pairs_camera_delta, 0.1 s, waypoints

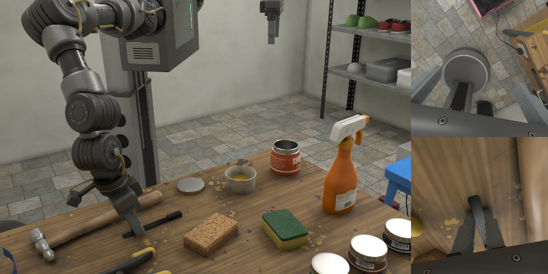R -153 199 891, 28 81 52, -50 -33 80, 15. L 222 -327 1314, 4 91 41, -27 41 -87, 110. Camera 555, -4 -91 -41

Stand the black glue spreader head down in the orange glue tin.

R: position x=+1 y=-4 z=-1 grip=-15 | L: position x=+0 y=+0 z=+0
